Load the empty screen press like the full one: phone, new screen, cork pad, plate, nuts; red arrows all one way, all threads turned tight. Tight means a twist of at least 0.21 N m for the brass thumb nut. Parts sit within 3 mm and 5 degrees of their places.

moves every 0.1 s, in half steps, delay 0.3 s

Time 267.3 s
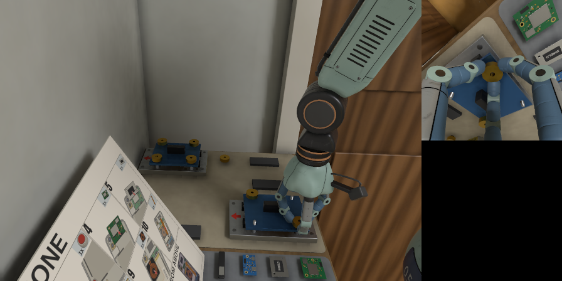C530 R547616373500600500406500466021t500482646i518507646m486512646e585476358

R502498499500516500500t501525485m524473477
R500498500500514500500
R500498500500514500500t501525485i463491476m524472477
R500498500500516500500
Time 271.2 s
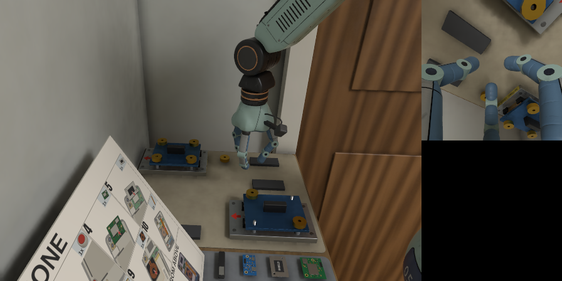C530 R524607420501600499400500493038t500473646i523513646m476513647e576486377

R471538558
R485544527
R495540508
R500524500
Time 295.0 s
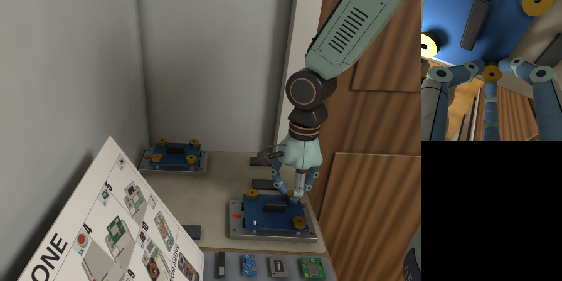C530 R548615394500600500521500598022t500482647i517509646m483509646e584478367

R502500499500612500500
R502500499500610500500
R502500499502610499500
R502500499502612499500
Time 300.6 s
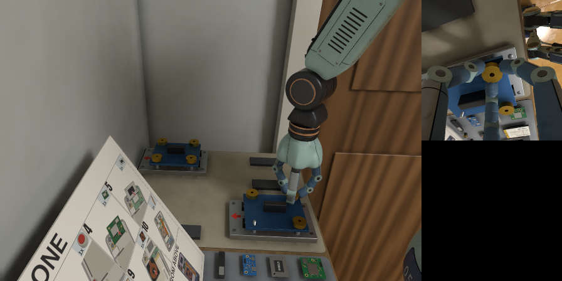C530 R548615395500600500563500422022t500482646i516510646m483510646e584478367

R500500500502594499500i486496493m508486494
R499502498501604497500i485497493m508486494
R499500498499608498500
R500500500500610500500
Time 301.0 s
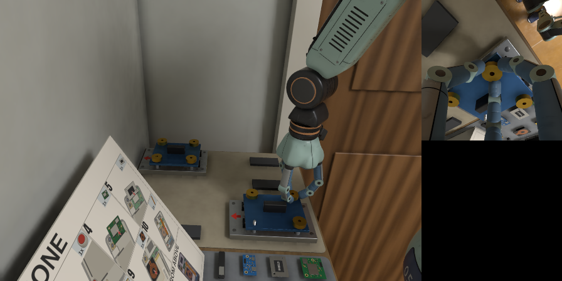C530 R548615395499600500520500402022t500482646i517507646m485512646e585478367

R498500501502610499500
R498500501502612499500
R498500501500610500500
R498500501500610500500
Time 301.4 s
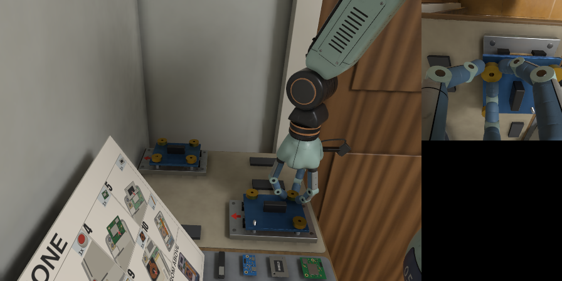C530 R548615394500600500442500419022t500481646i516509646m483510646e584478367

R501500502500610500500
R501498502500610500500
R499500503502612499500i486498494
R498502501501610497500
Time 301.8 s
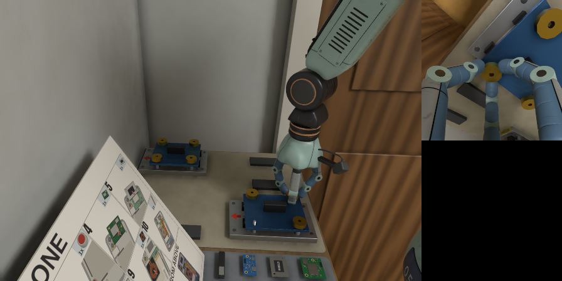C530 R548615394500600500401500488022t500481646i516509646m483510646e584478367

R500498500499610498500
R501500502500612500500
R501500502502610499500
R501500502502610499500
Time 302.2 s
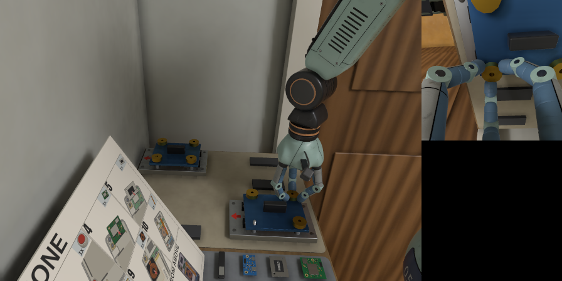C530 R548615394500600500425500566022t500482646i516509646m482508646e584478367

R501500502502610499500m513492493
R503498501502612499500
R503500501500610500500
R503500501500610500500
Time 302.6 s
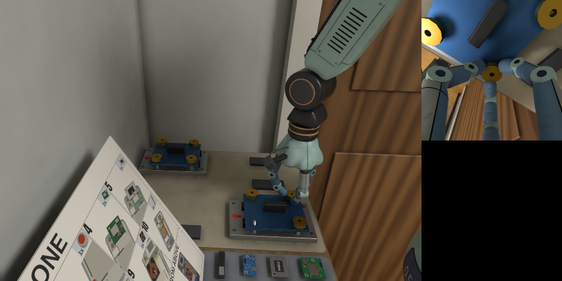C530 R548615394500600500500500600022t500482646i516509646m482508646e584478367

R503498501502610499500
R502500499502612499500
R502500499500612500500
R502498499500610500500
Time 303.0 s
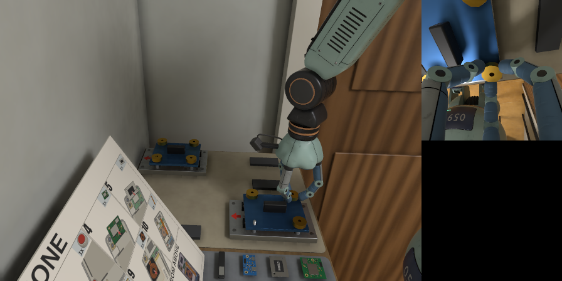C530 R548615394500600500574500567022t500482646i516509646m482509646e584478367

R502498499501610497500
R502500499501602497500
R501500497500562500500
R501498497500522500500
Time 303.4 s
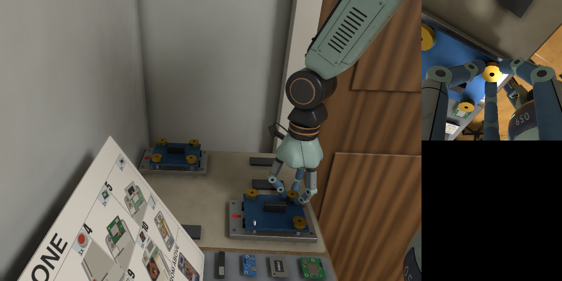C530 R548615395500600500599500489022t500482646i516509646m482509646e584478367

Ri487495494m514493493
hold
R501498497500498500500t500508497i490496496m510494495
R501498497500492500500t500503499i496499499m503498499
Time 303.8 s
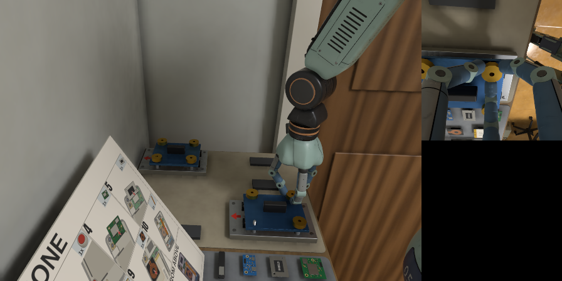C530 R548615395500600500588500452022t500482646i516509646m482509646e584478367

R501498497500484500500t500499500i501501500m499500500
R501496497500464500500t500497500i502502500m497502500
R502494499500442500500t500496500i503502500m496502500
R500494500498428501500m497502500
R500496500498418501500m499501500
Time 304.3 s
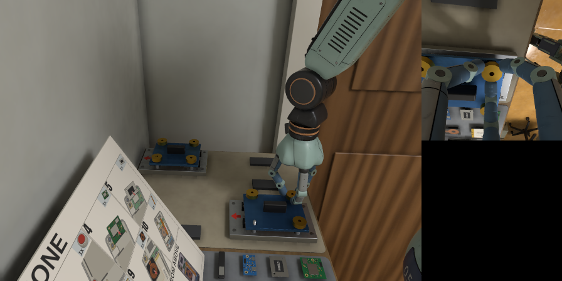C530 R548615394500600500590500456024t500480647i517510646m481509647e584478367

R500500500500414500500t500499500
R500504500500414500500t500499500i501501500m500501500
R500506500498416501500t500499500
R500506500498420501500
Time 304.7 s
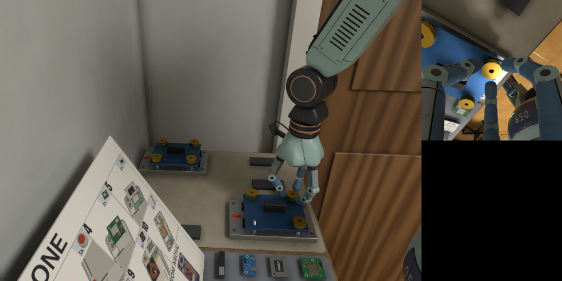C530 R548614394500600500600500507031t500477647i520512647m478511646e585477366

R500504500500450500500i501500500
hold
hold
Rt500506500i496498500m504498500
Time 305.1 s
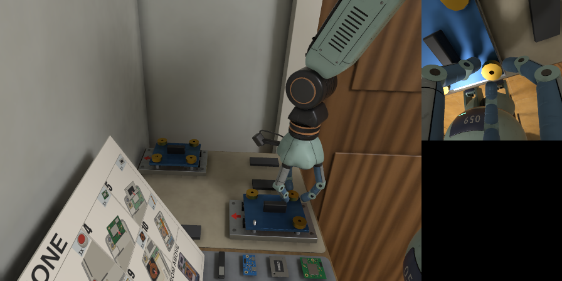C530 R548615394500600500576500566033t500476647i521512647m478512646e585478367

R499500503500502500500
R499500503500508500500t500506500i496498500m504498500
R500500500500514500500t500501499i496497500m504498500
R500500500501528502500i498499500m501500500
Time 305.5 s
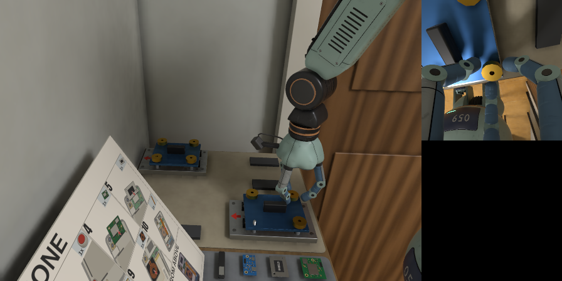C530 R548615394500600500571500571032t500477647i521512647m479512646e584478367

R501500502501544502500t500507497i495497497m505497497
R500500500500566500500t500511496i490495495m510494495
R500500500499584498500t500514495i487493493m513491493
R500500500499590498500
